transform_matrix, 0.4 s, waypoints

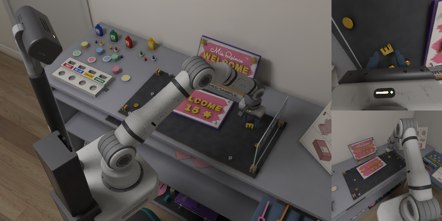R 700 -97 44, 7 2 -100, -23 97 0, 47. Base. Camera -318 -828 1487, 40 54 -74, 77 -63 -5
matrix: -0.971 -0.226 0.074 0.700 -0.225 0.974 0.016 -0.097 -0.076 -0.001 -0.997 0.044; gripper: 0.047
base: 0.000 0.000 0.000

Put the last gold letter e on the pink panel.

matrix: -0.805 -0.594 0.001 0.699 -0.594 0.805 0.000 -0.097 0.000 -0.001 -1.000 0.027
base: 0.001 0.000 0.000
